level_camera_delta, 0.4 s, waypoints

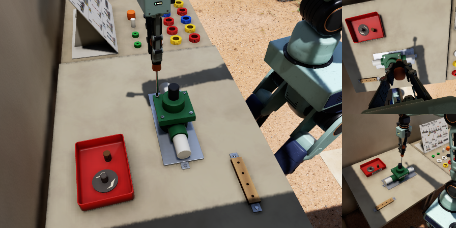R -41 454 644, 0 100 0, -32 1 95, 28. Base. Camera 717, 0 74 67, 100 -1 0

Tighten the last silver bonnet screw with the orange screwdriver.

R501503502501605500472
